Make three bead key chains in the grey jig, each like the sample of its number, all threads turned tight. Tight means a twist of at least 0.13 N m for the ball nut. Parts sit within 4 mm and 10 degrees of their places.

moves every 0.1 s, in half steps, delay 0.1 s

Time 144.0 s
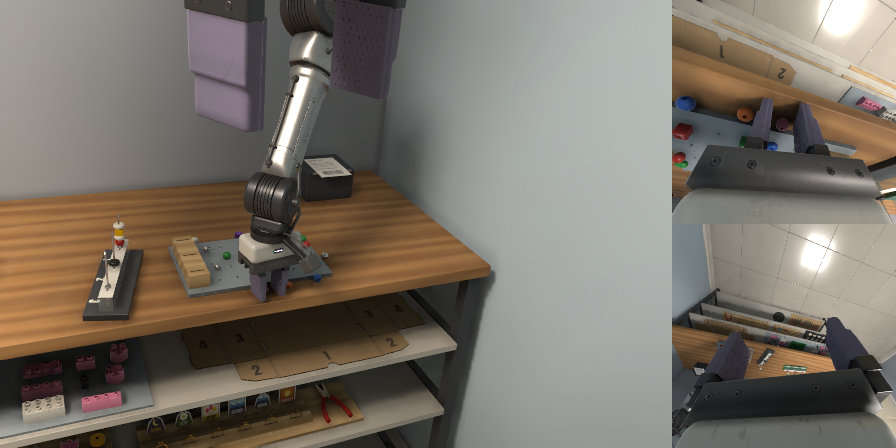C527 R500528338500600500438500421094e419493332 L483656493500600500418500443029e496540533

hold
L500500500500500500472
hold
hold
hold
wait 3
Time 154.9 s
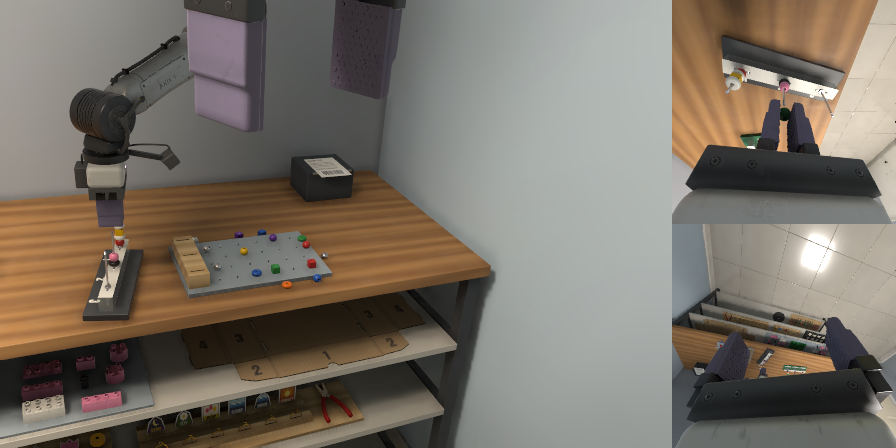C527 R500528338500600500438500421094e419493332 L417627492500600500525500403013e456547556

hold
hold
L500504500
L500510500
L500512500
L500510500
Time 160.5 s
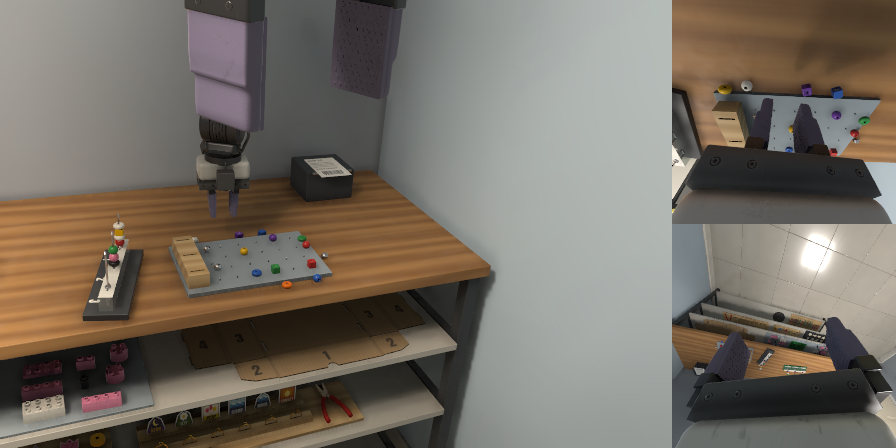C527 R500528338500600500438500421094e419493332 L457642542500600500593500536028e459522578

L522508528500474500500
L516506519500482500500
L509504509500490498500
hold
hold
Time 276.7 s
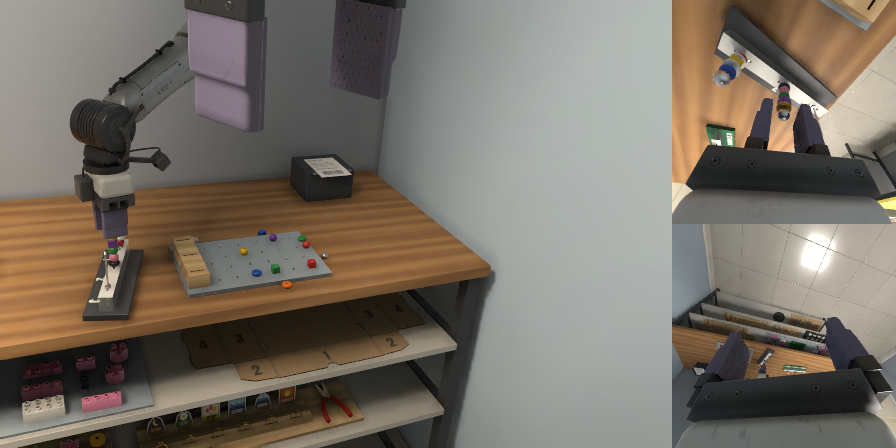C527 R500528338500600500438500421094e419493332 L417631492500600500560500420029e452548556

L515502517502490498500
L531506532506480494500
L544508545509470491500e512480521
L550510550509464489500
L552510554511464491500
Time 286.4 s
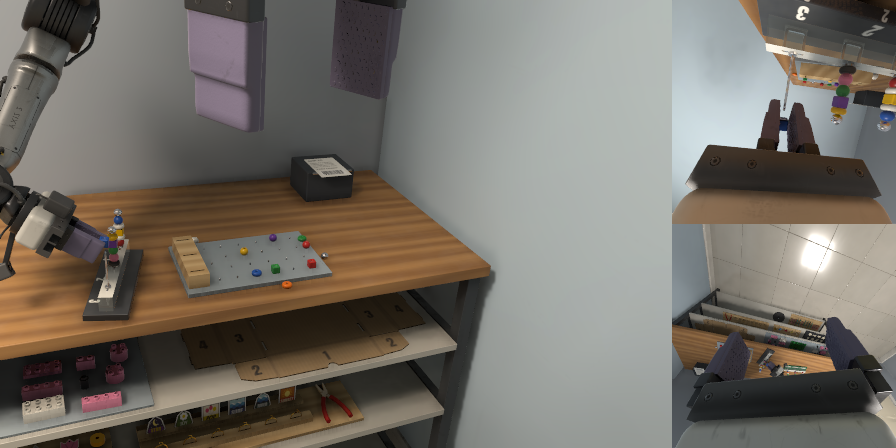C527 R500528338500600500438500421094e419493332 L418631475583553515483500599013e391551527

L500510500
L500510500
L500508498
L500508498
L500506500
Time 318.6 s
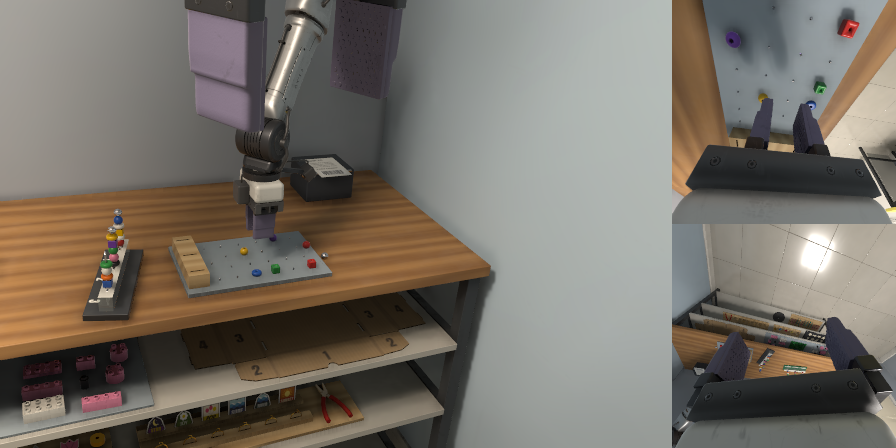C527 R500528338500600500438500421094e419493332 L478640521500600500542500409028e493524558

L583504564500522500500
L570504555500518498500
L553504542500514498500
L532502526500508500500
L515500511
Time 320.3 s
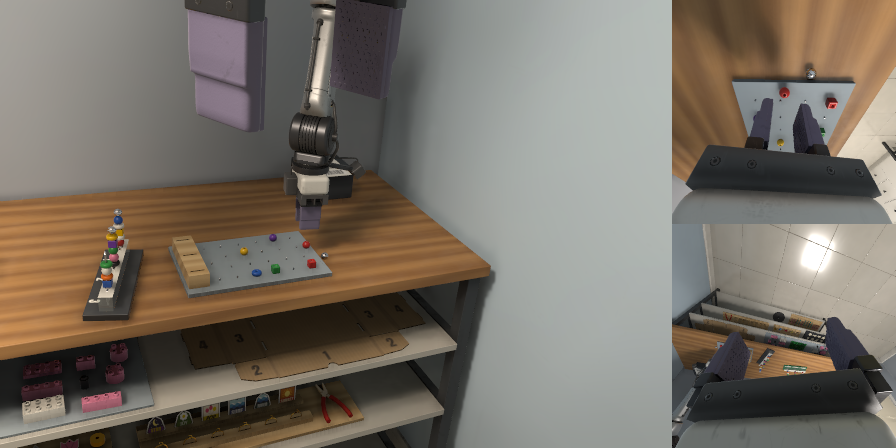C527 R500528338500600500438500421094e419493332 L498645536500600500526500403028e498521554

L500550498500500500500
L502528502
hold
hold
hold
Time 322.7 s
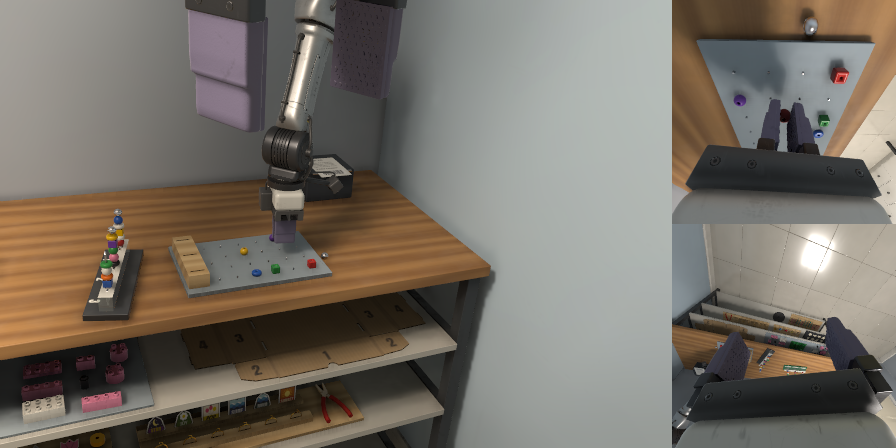C527 R500528338500600500438500421094e419493332 L482646524500600500525500403013e494525556

L414474432
L414474430
L414474430
L412474433e480536479
L414474432
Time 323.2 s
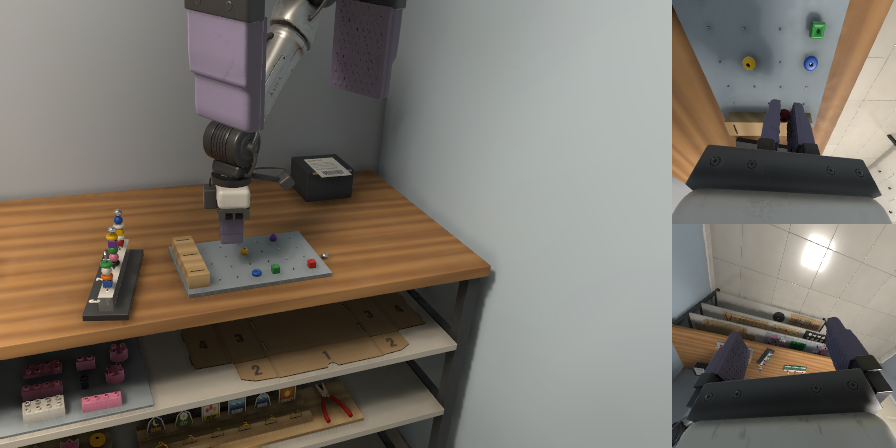C527 R500528338500600500438500421094e419493332 L460639507500600500525500403013e488532554

L414474432
L412476433
L412474433
L414474432
L415474434
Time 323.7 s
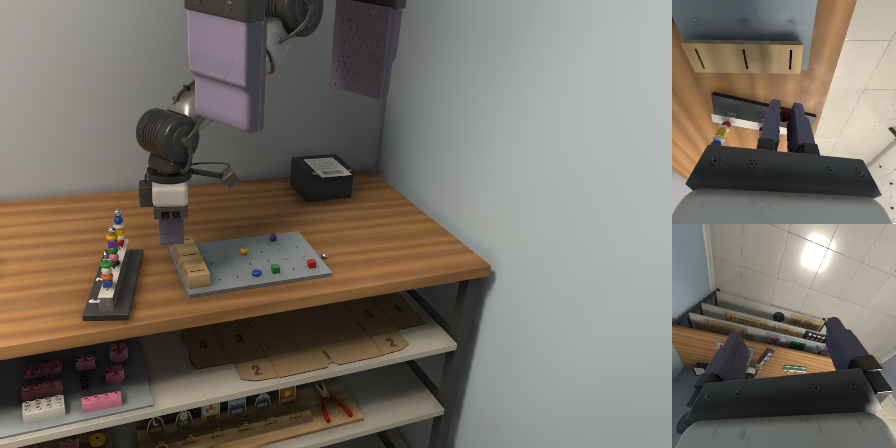C527 R500528338500600500438500421094e419493332 L438632489500600500525500403013e479545546

L419476436
L425478440
L442486454
L459496469
L481502485
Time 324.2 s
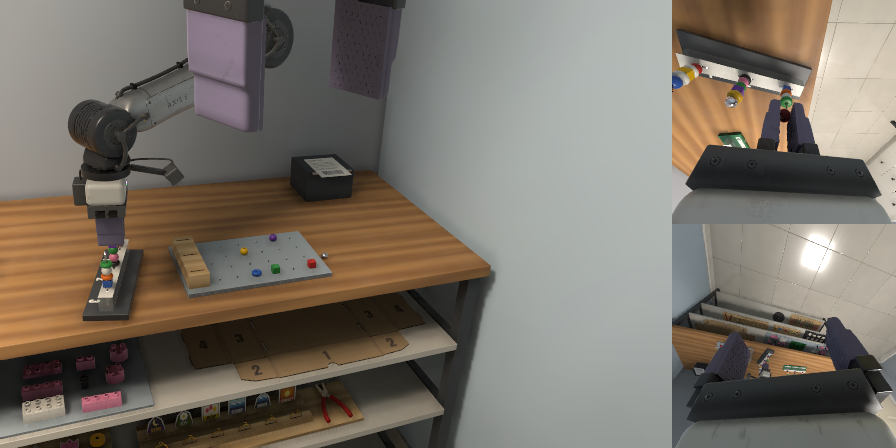C527 R500528338500600500438500421094e419493332 L421627476500600500525500403013e469555536

hold
hold
hold
hold
L502504500
L502508500
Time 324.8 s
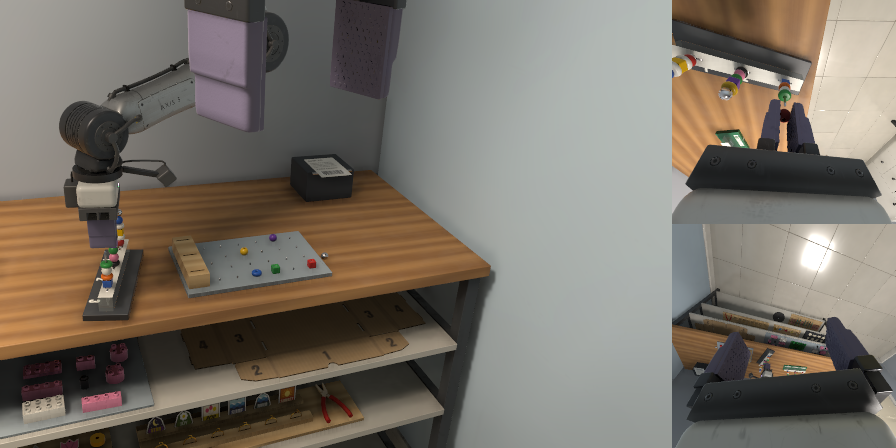C527 R500528338500600500438500421094e419493332 L420628475500600500525500403013e468555536

L502510500
L500510500
L500510500
L500510500
L500510500
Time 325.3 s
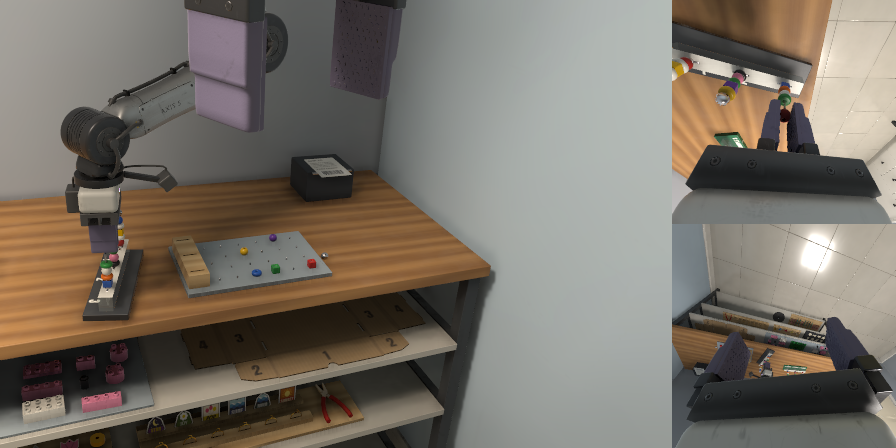C527 R500528338500600500438500421094e419493332 L420630475500600500525500403013e468556535

L500508500
L500508500
L500510500
L500510500
L500510500
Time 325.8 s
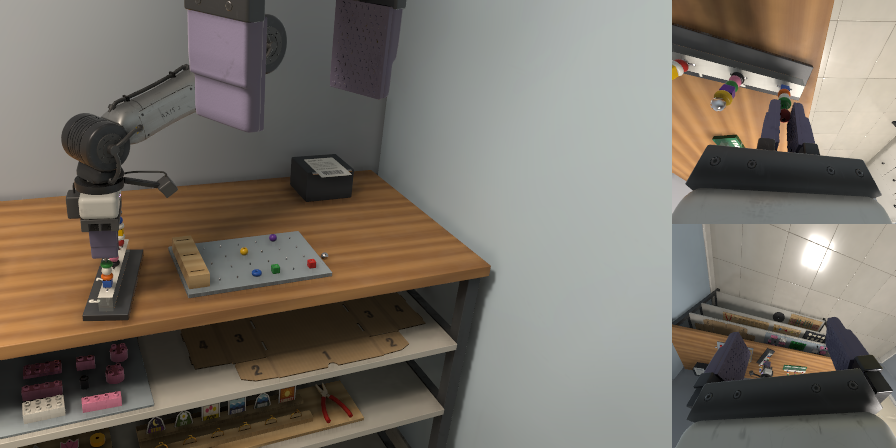C527 R500528338500600500438500421094e419493332 L420633475500600500525500403013e467556535

L500510500
L500508500
L500504500
hold
hold
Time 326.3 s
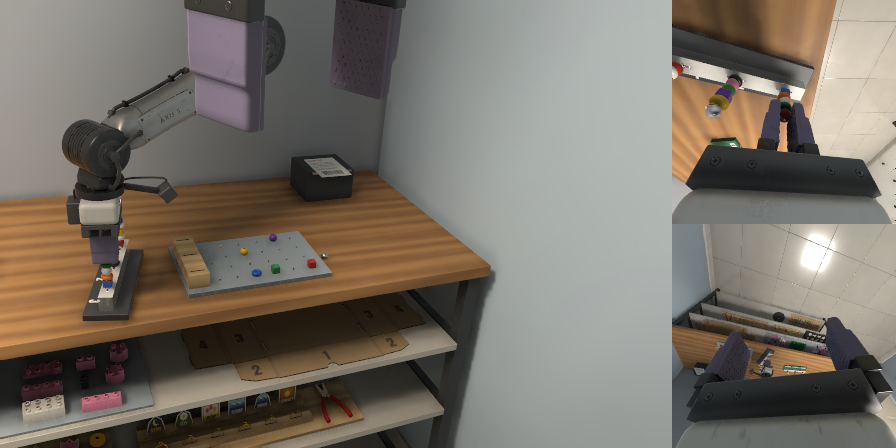C527 R500528338500600500438500421094e419493332 L420635475500600500525500403013e467557534

L500500500500500500515
hold
hold
hold
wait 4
L506492506
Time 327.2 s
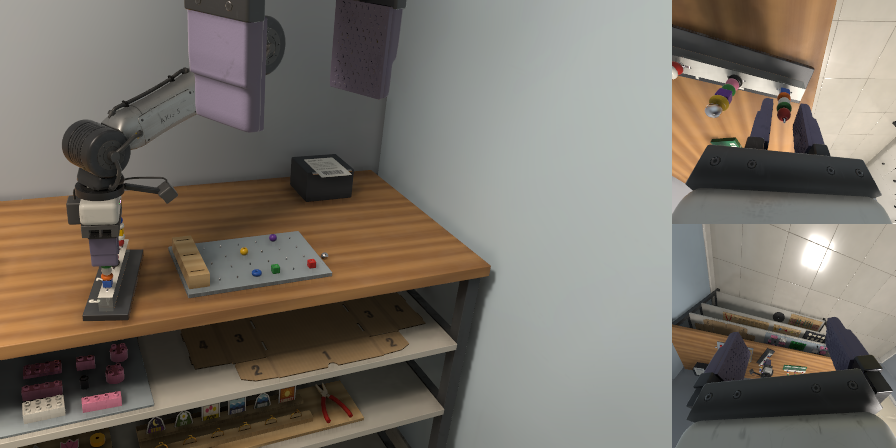C527 R500528338500600500438500421094e419493332 L420635475500600500525500403028e467557534

L521474514e525486514
L544474529500498500500
L570492543500496500500
L584510554500494500500
L591514557500494500500
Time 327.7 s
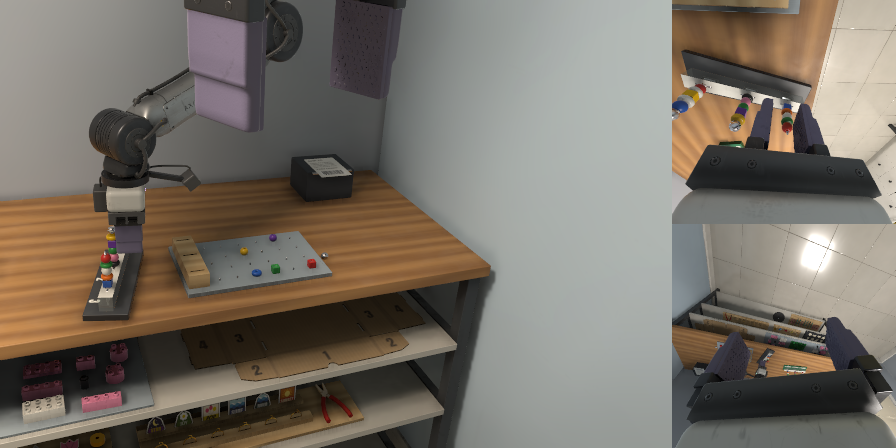C527 R500528338500600500438500421094e419493332 L433632483500600500528500404028e476549542

L593514557500496500500
L591514557500496500500
L591514557500494500500
L591514557500494500500
L591514557500496500500
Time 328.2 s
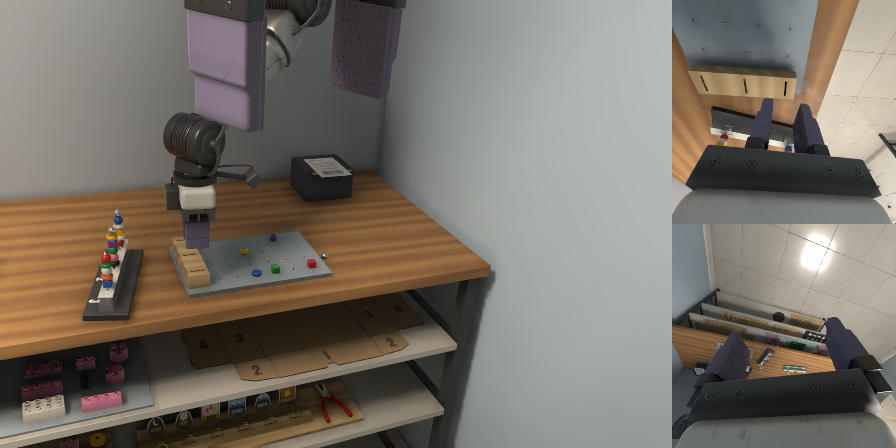C527 R500528338500600500438500421094e419493332 L456635498500600500532500405028e487535551

L589514559500496500500
L589514557500494500500
L591514557500494500500
L591514557500494500500
L591514557
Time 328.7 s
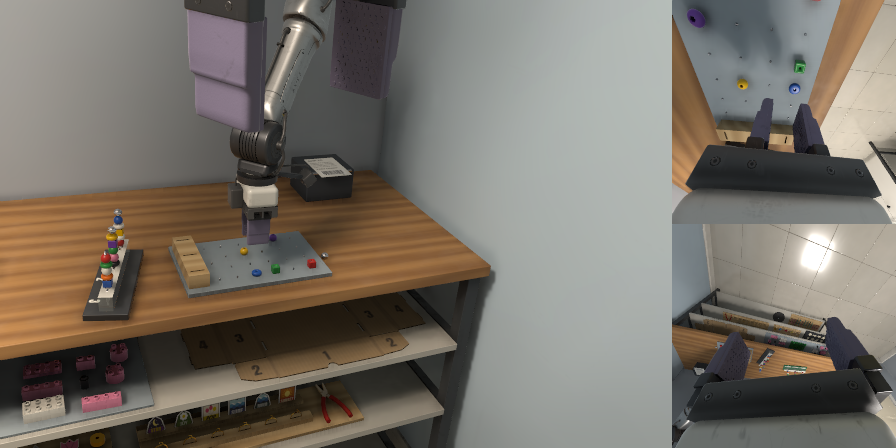C527 R500528338500600500438500421094e419493332 L480639513500600500537500407028e494525556

L589514557500496500500
L591514557500494500500
L587512555
L580512550500496498500
L567510541500496498500
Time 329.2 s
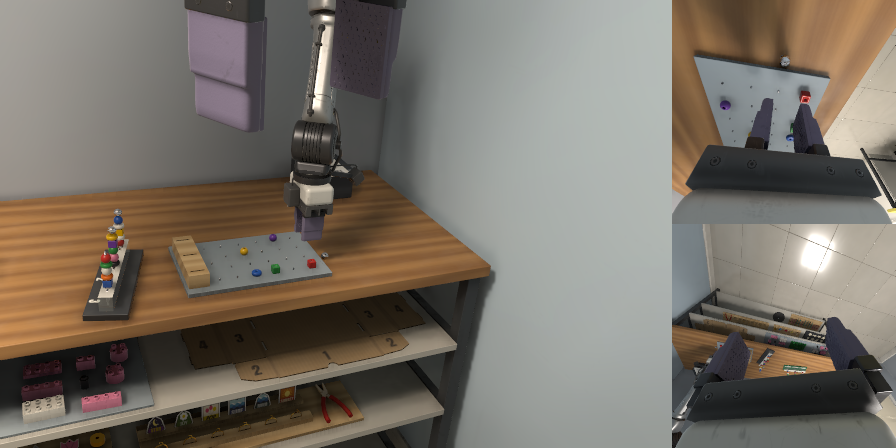C527 R500528338500600500438500421094e419493332 L502643527500600500540500408028e499520555

L551508532
L532504520
L513502509
hold
hold
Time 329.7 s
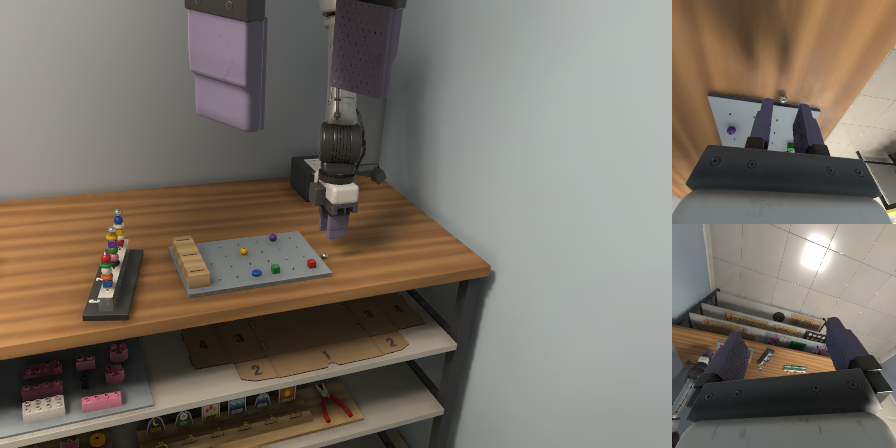C527 R500528338500600500438500421094e419493332 L510644532500600500541500409028e501519553

L500500500
L500516500
L502544500
L500562498
L500558498
L502540500
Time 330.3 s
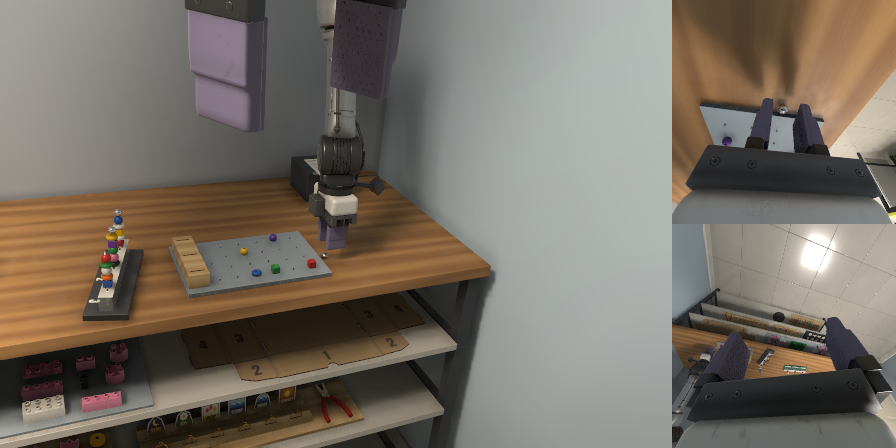C527 R500528338500600500438500421094e419493332 L510653532500600500541499409028e500528546

hold
L502504500
hold
hold
L500500500500500500472
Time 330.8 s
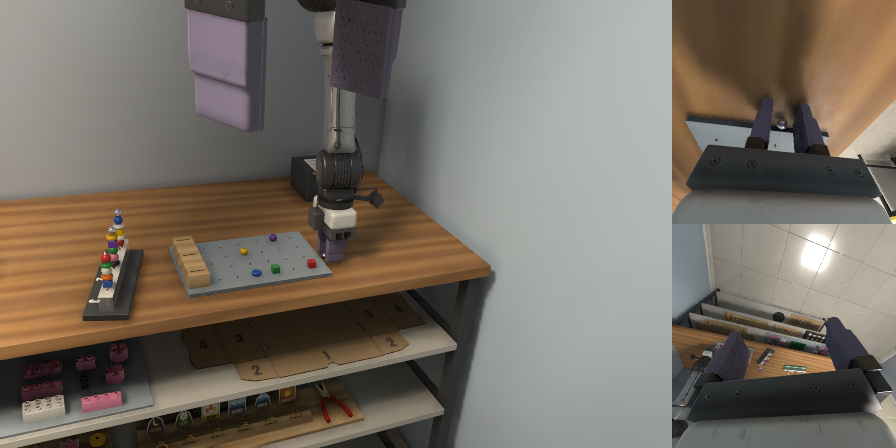C527 R500528338500600500438500421094e419493332 L510656532500600500541500409028e500530544

hold
hold
hold
hold
hold
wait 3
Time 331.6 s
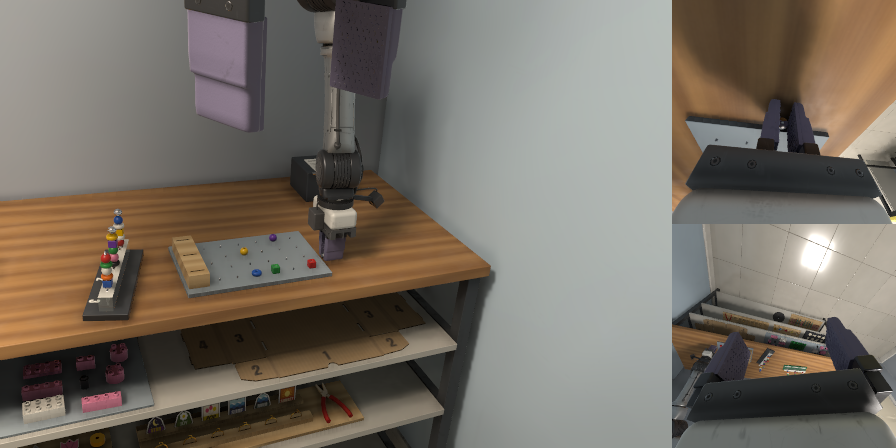C527 R500528338500600500438500421094e419493332 L510656532500600500541500409013e500530544

hold
L496484498500498502500
L492456497500494502500
L477442490500486500500
L454454476500476500500
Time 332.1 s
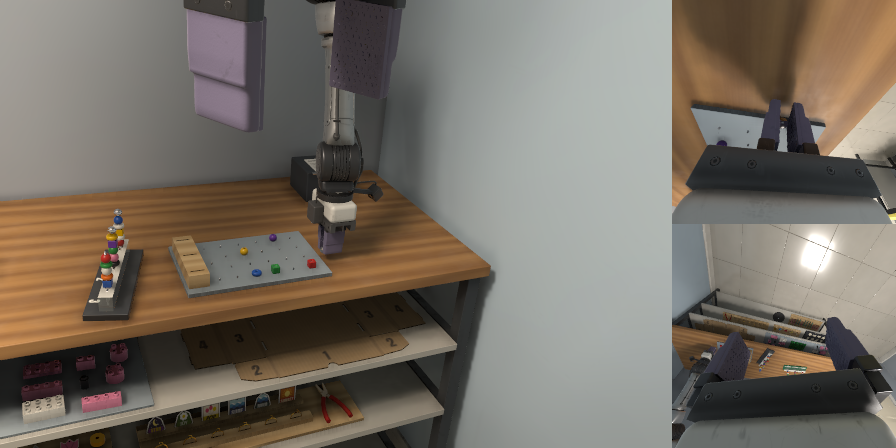C527 R500528338500600500438500421094e419493332 L508649531500600500545500411013e500524550

L437472461500466500500
L432482457500462500500
L435484461500462500500
L433486463500462500500
L431486461500462500500
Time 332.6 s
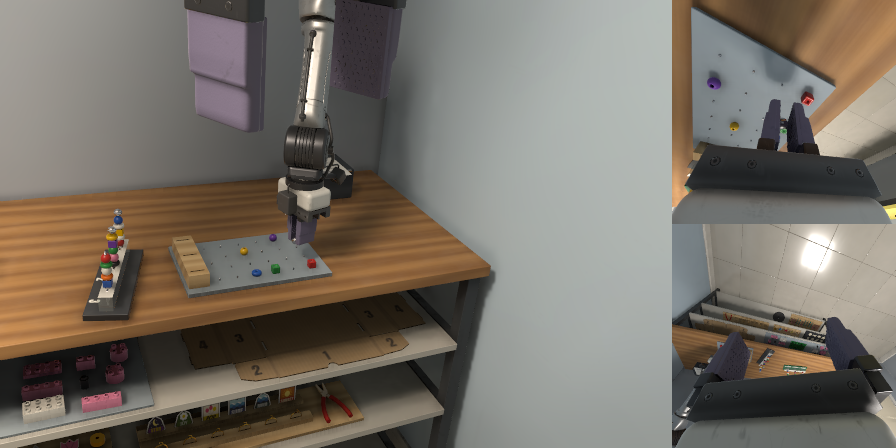C527 R500528338500600500438500421094e419493332 L492643521500600500571500430013e493524558

L431486461500462500500
L433486461500462500500
L435486459498462500500e476518504
L433484459498462500500
L433484461500462500500
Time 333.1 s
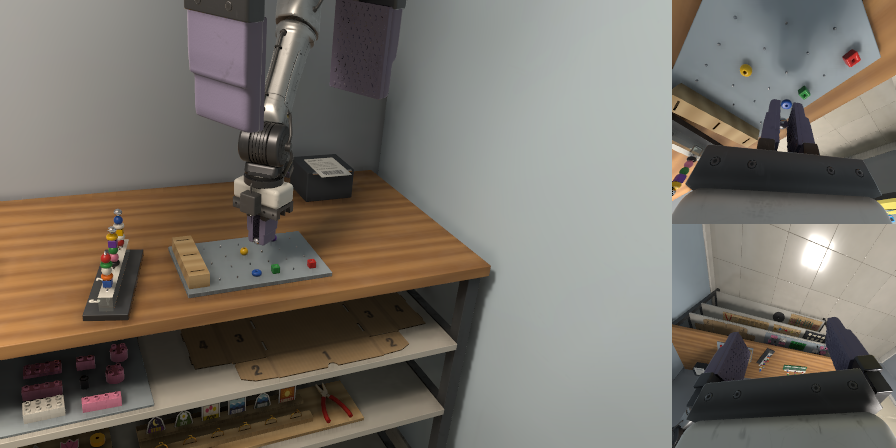C527 R500528338500600500438500421094e419493332 L475639511500600500591499458013e486529560

L431486461500462502500
L433486461500462502500
L435484461500462500500
L435484461500462500500
L433486461500462500500
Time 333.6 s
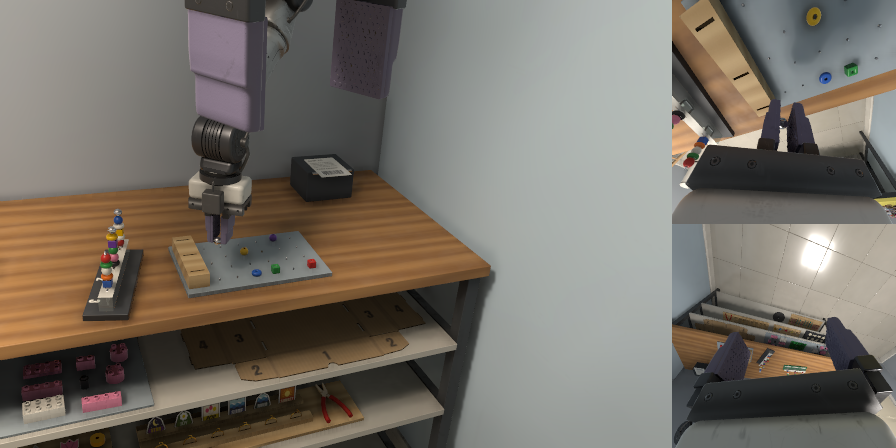C527 R500528338500600500438500421094e419493332 L457635501500600500600500491013e475536560

L433486461500462500500
L433484461500462500500
L435484461500462500500
L435484461500462500500
L433486461500462500500
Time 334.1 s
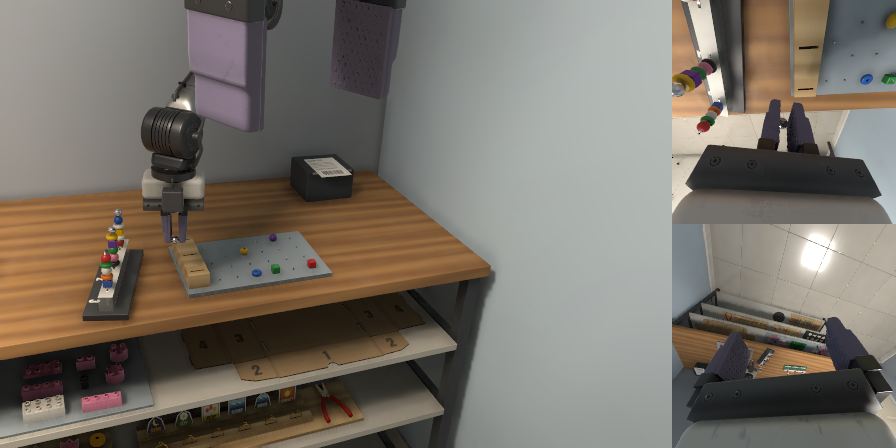C527 R500528338500600500438500421094e419493332 L440631491500600500597500525013e460544558

L433486461500462500500
L433484461500464500500
L435484463500464500500e434524481
L439486465500466500500
L447492470500470500500
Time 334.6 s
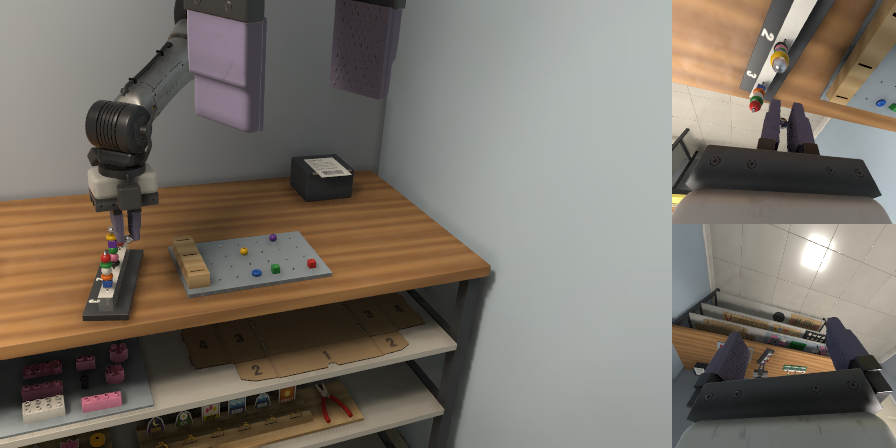C527 R500528338500600500438500421094e419493332 L423627481500600500584500555013e443551554

L462498477500478500500
L477504488500488500500
hold
hold
L500498500
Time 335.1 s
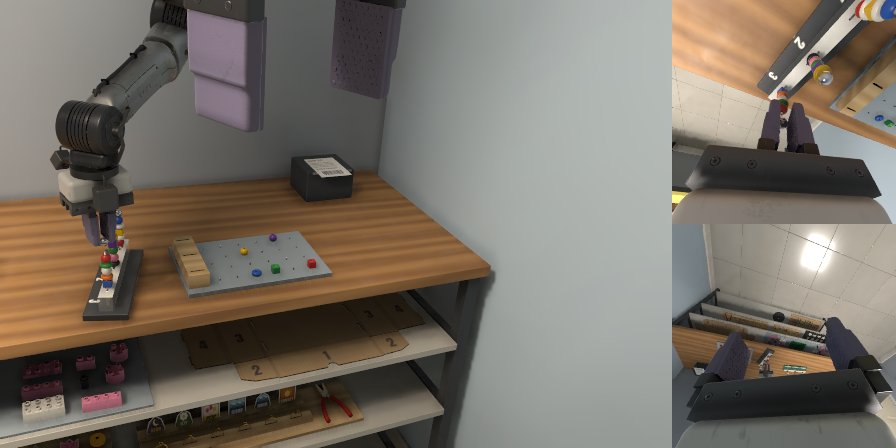C527 R500528338500600500438500421094e419493332 L418628478500600500577500564013e436552552

hold
L500502498
L502508500
L502510500
L502510500
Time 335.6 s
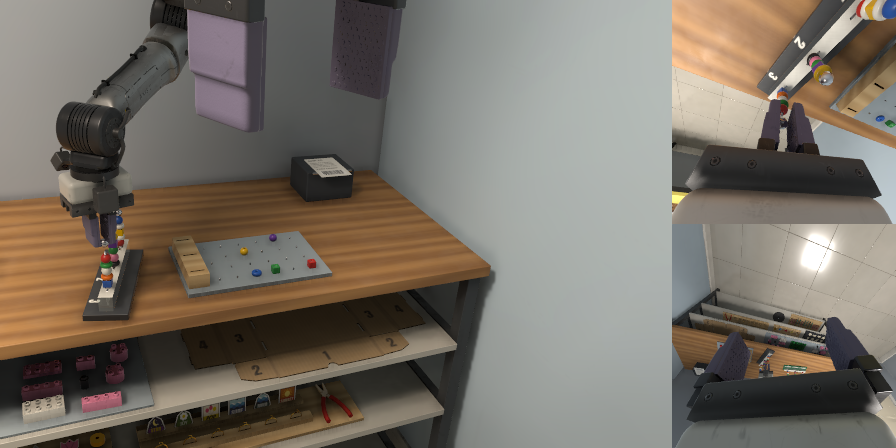C527 R500528338500600500438500421094e419493332 L418629478500600500577500563013e436552552

L500510498
L500508498
L500506500
L500506500
L500506500
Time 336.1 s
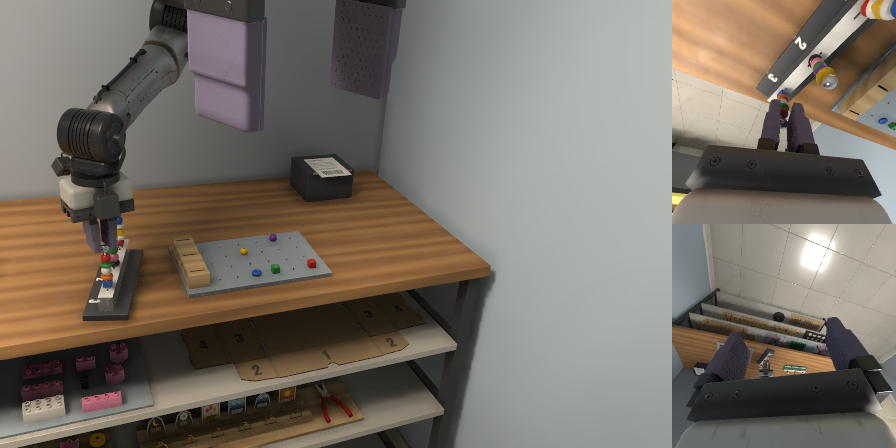C527 R500528338500600500438500421094e419493332 L418631478500600500577500563013e436553551

hold
hold
L500500500
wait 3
L500500500500500500510
L500500500500500500508
hold
hold
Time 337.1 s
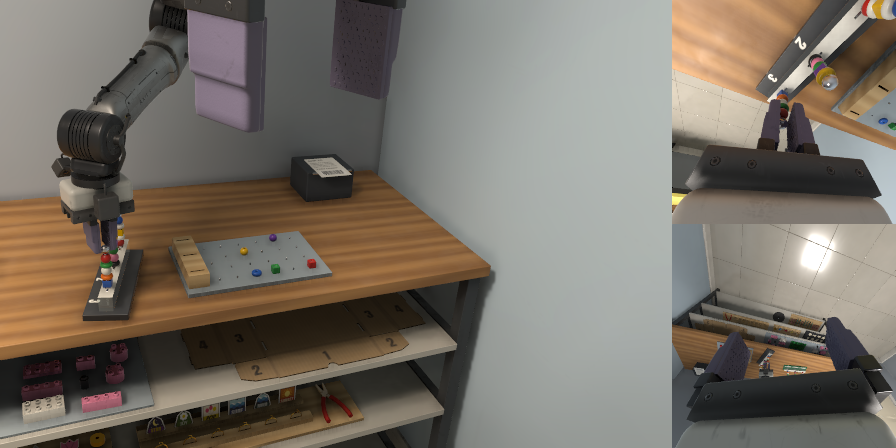C527 R500528338500600500438500421094e419493332 L418631478500600500577500563021e436553551

L504500496
L511500487
L515500481
L511500487
hold
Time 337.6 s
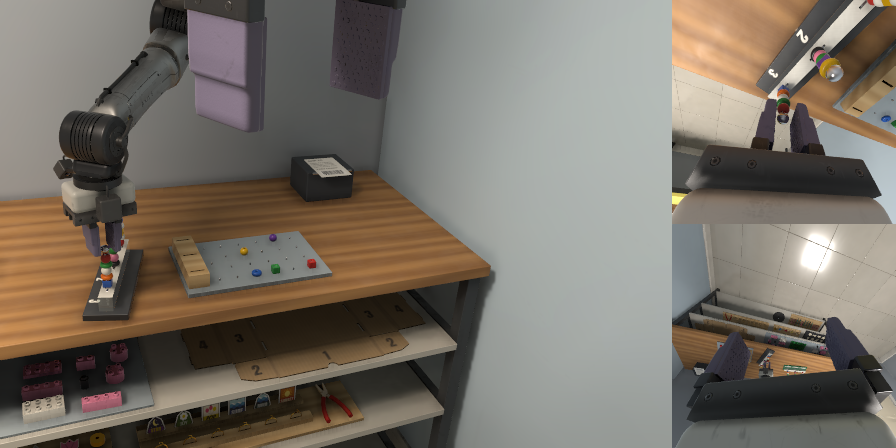C527 R500528338500600500438500421094e419493332 L420631475500600500577500563021e437554549

hold
L500500500498500500479
hold
hold
hold
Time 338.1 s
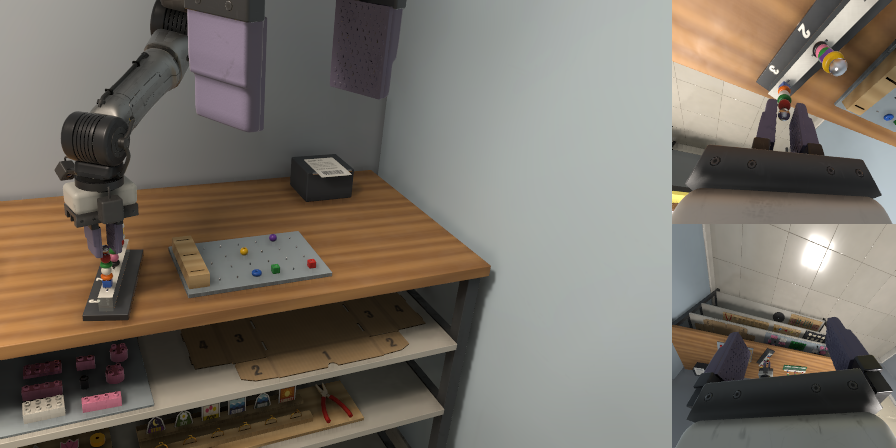C527 R500528338500600500438500421094e419493332 L420631475500600499577501563015e437554549

hold
hold
L498500500502516500500
L498500500500554500500
L500500500500590500500
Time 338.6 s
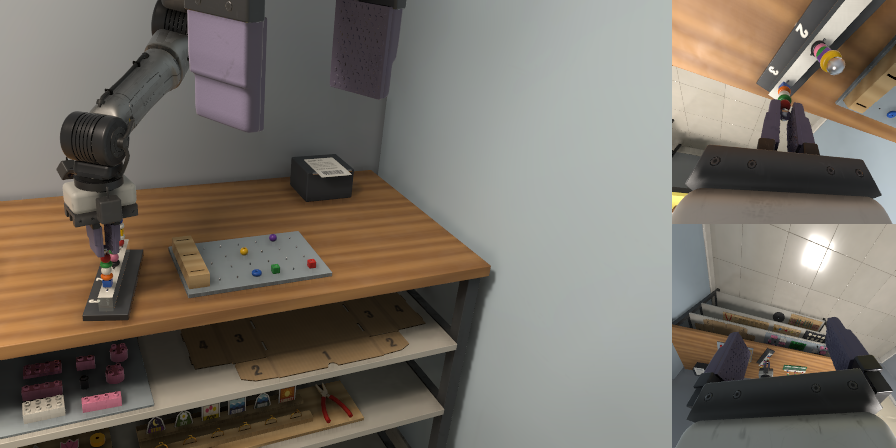C527 R500528338500600500438500421094e419493332 L420631475500600500586500550013e440555548

L500500500500606500500
L500500500500608500500e580506470
L500500500500608500500
L502500500500608502500
L500500500502608500500
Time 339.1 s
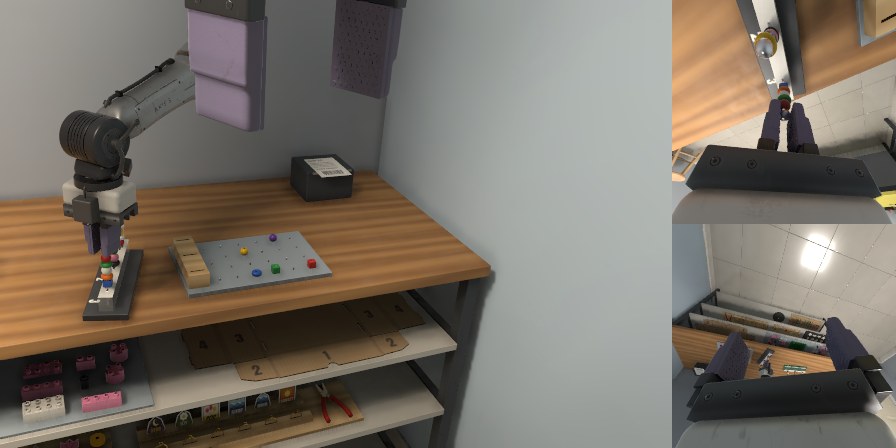C527 R500528338500600500438500421094e419493332 L420631475500600500591500458013e459556541

L500500500500608500500
L500500500500608500500
L500500500500608500500
L500500500500608500500e556500447
L500500500500608500500
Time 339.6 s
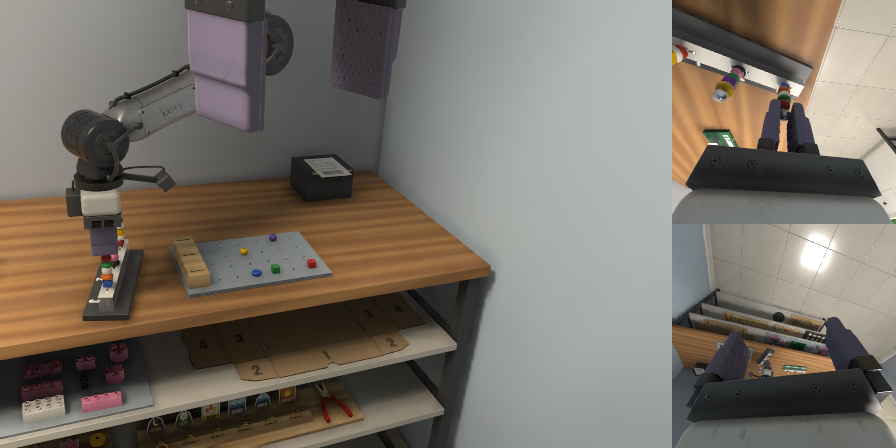C527 R500528338500600500438500421094e419493332 L420631475500600500517500401013e473556530

L500500500502608500500
L500500500502608500500
L500500498500606500500
L500500500500608502500
L500500500500608500500
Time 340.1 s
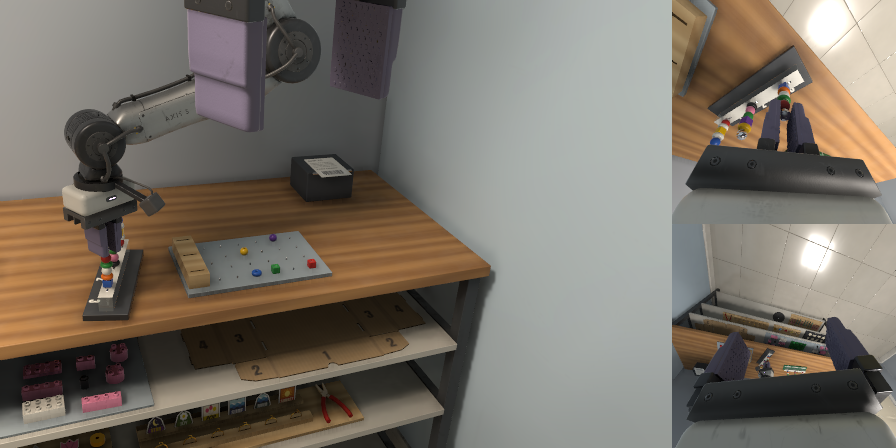C527 R500528338500600500438500421094e419493332 L420631475500600500429500430013e485555514

L502500500500608500500e531490431
L500500500500608500500e519492456
L500500500502608500500e507496481
L500500500502608500500e502500494
L500500500500608500500e508496477
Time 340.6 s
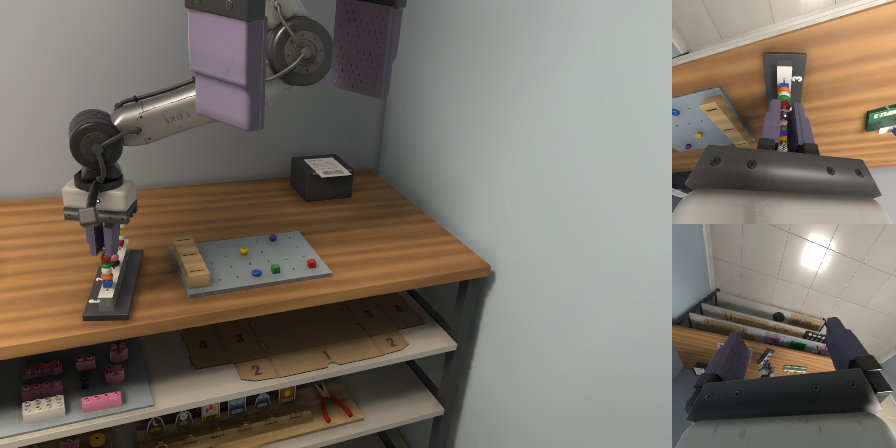C527 R500528338500600500438500421094e419493332 L420631475500600500402500519013e489553505

L500500500500608500500
L500500500500608500500
L500500498500608500500
L500500500500592500500
L500500500502552500500
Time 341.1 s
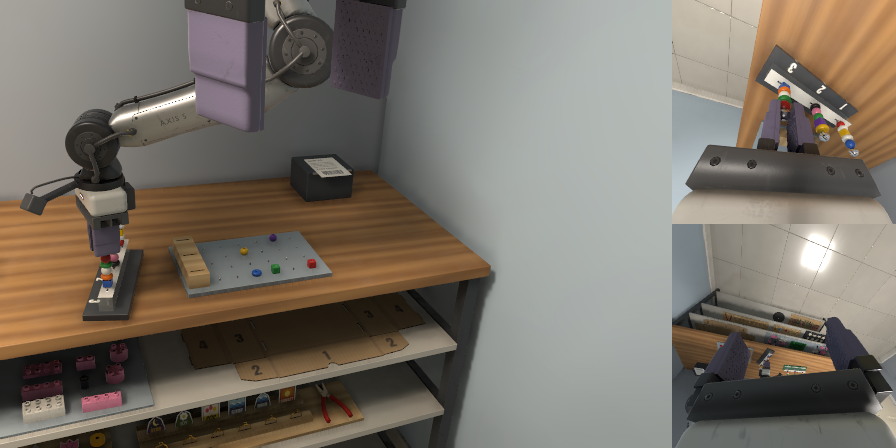C527 R500528338500600500438500421094e419493332 L420631475500600499457501590013e493549485

L500500500
hold
L500500500500500500500
L500500500500500500510
L500500500500500500508
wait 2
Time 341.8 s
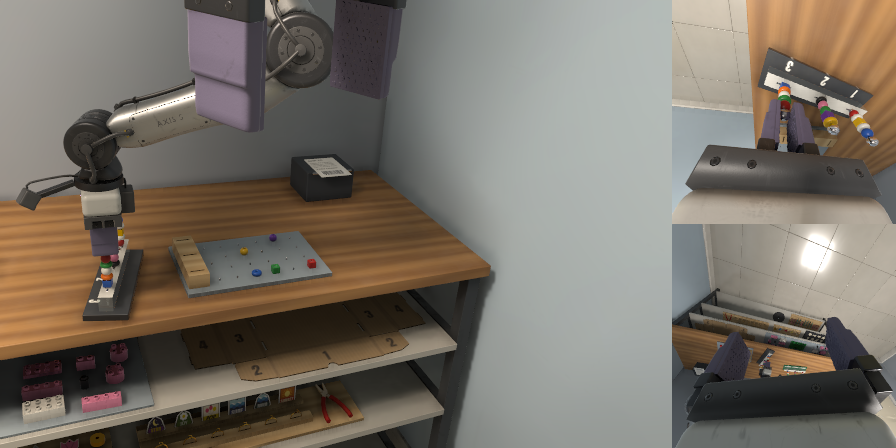C527 R500528338500600500438500421094e419493332 L420631475500600500463500593013e493549483

hold
hold
L500500500500484500500e500506524
L500500500500444500500
L498500502500408500500
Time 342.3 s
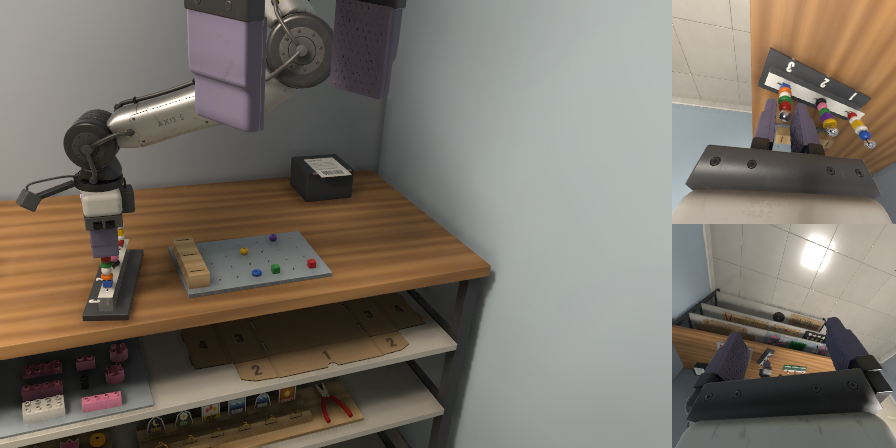C527 R500528338500600500438500421094e419493332 L420631475500600500449500586021e493550488

L498500502500392500500
L500500500498390500500
L502500500498390500500
L500500500500390500500
L500500500500390500500
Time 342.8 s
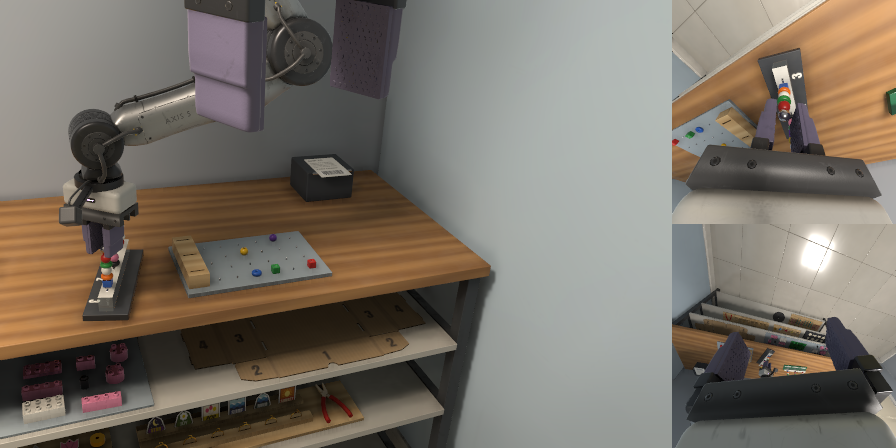C527 R500528338500600500438500421094e419493332 L420631475500600500400500505021e487554511

L500500500500390498500
L500500502500392498500
L498500500500392500500
L500500500498390500500
L500500500498390500500
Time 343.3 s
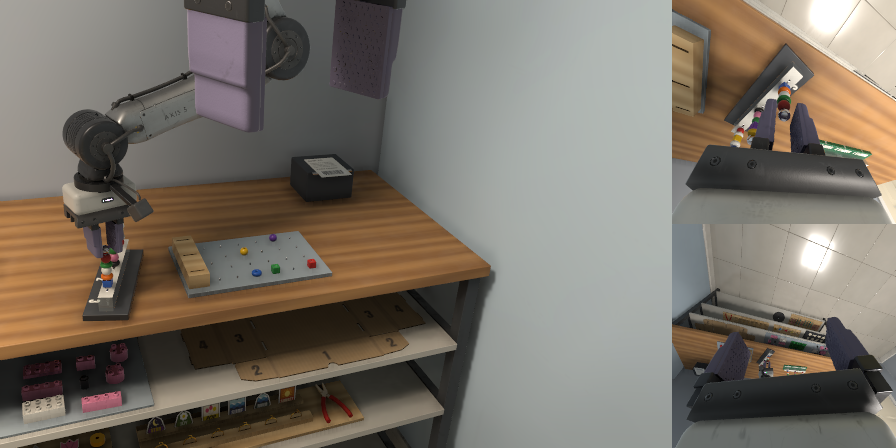C527 R500528338500600500438500421094e419493332 L420631475500600500440500420021e475556528

L500500500500390500500
L500500500500390500500
L498500498500390498500
L498500500500392498500
L498500500500392500500
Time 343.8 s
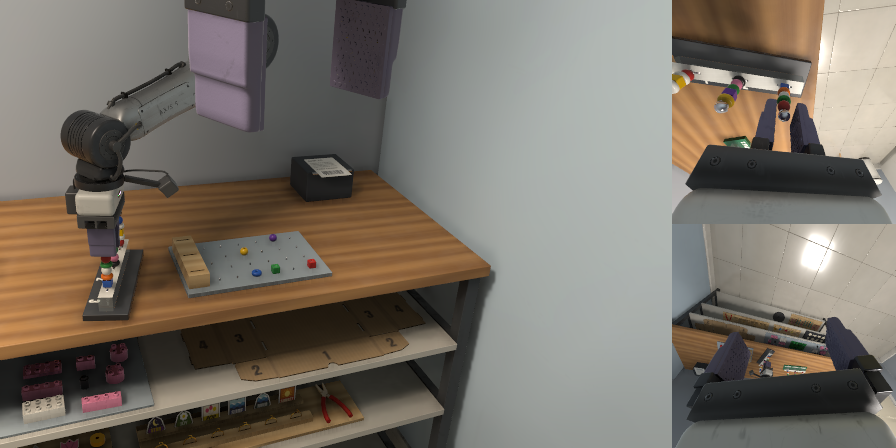C527 R500528338500600500438500421094e419493332 L420631475500600500533500406021e460556540

L500500500500392500500
L500500500500390500500
L500500498500390500500
L500500500500390500500
L500500500500390498500
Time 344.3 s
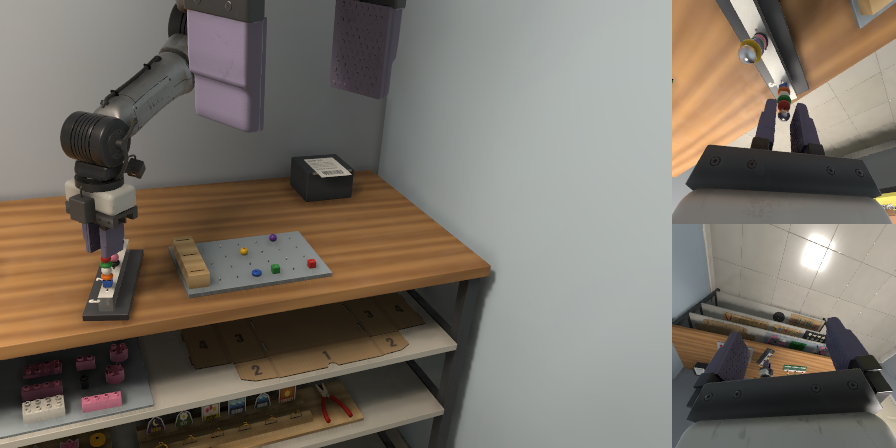C527 R500528338500600500438500421094e419493332 L420631475499600500597501475021e441555548

L498500500500390498500
L498500498500392500500
L500500500500392500500
L502500500500390498500
L500500500500390498500e405480487
